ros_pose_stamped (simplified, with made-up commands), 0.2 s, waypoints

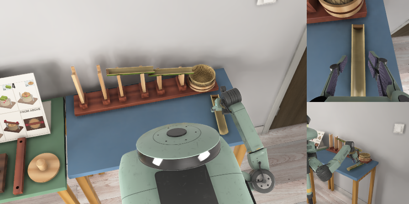R 556 -329 59, 42 -5 -91, -13 -99 0, 59. Base. Camera -314 126 1341, 61 -8 -79, -19 -98 -5
pose: {position: {x: 0.5562, y: -0.3291, z: 0.0587}, orientation: {x: 0.975, y: -0.063, z: 0.214, w: 0.012}}
gripper: {position: 0.0585}
base: {forward: 0.0000, left: 0.0000, turn_left: 0.000}

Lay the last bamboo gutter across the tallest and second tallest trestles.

pose: {position: {x: 0.5564, y: -0.3295, z: 0.0480}, orientation: {x: 0.975, y: -0.063, z: 0.214, w: 0.012}}
